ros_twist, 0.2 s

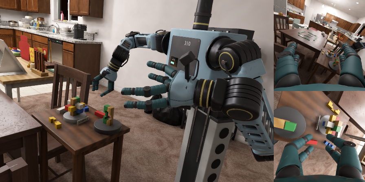R 389 -274 923, 40 -13 -91, 72 -57 40, 34, tips 18 -25 131, 19 25 131, -19 25 131, -19 -25 131. L 406 268 1125, 65 -76 -7, -69 -63 36, 112, tips 19 66 131, 19 -66 131, -19 -66 131, -19 66 131. Base. Camera 602 696 1251, -38 -88 -30, -92 36 11

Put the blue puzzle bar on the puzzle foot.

right_twist: {linear: {x: 0.025, y: -0.091, z: 0.003}, angular: {x: 0.80, y: -0.19, z: -1.43}}
right_gripper: {position: 0.033}
right_thumb: {thumb_x: 0.000, thumb_y: 0.000, thumb_z: 0.000}
right_index: {index_x: 0.000, index_y: 0.000, index_z: 0.000}
right_middle: {middle_x: 0.000, middle_y: 0.000, middle_z: 0.000}
right_ring: {ring_x: 0.000, ring_y: 0.000, ring_z: 0.000}
left_twist: {linear: {x: 0.000, y: 0.000, z: 0.000}, angular: {x: 0.00, y: 0.00, z: 0.00}}
left_gripper: {position: 0.112}
left_thumb: {thumb_x: 0.000, thumb_y: 0.000, thumb_z: 0.000}
left_index: {index_x: 0.000, index_y: 0.000, index_z: 0.000}
left_middle: {middle_x: 0.000, middle_y: 0.000, middle_z: 0.000}
left_ring: {ring_x: 0.000, ring_y: 0.000, ring_z: 0.000}
cmd_vel: {linear: {x: 0.000, y: 0.000}, angular: {z: 0.00}}
